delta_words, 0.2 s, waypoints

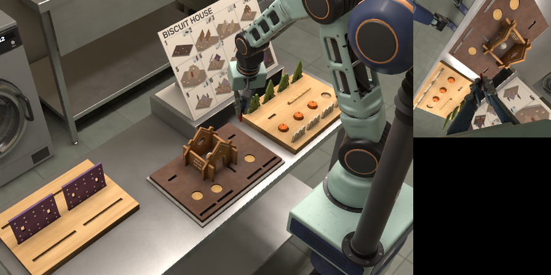R 104 1011 1157, -4 98 20, -98 0 -20, 7. Base. Camera 1196, 0 70 71, 100 0 0

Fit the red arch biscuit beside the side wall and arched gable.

R left 6 up 6 near 27 ccw 9 open 1 B500500500
